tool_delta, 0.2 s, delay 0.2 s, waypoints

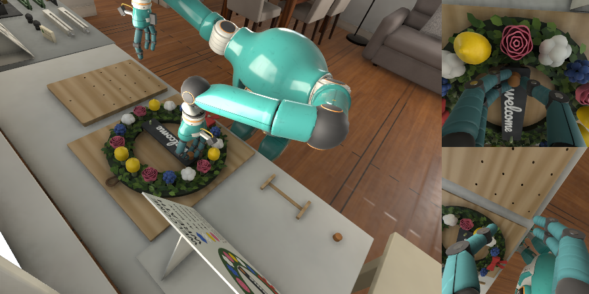R -201 457 840, 1 100 0, 21 0 98, 60, tips 0 -39 145, 12 38 146, -12 38 146. L 0 582 484, 1 100 0, -67 0 -74, 11, tips 0 15 144, 12 -14 147, -12 -13 147. Base. Camera 1413, 12 74 67, 99 -16 0

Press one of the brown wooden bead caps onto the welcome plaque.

R499500500499501500499t500501500i500500500m500500500 L499500511500500499489t500473485i500524489m500523489 B499500500
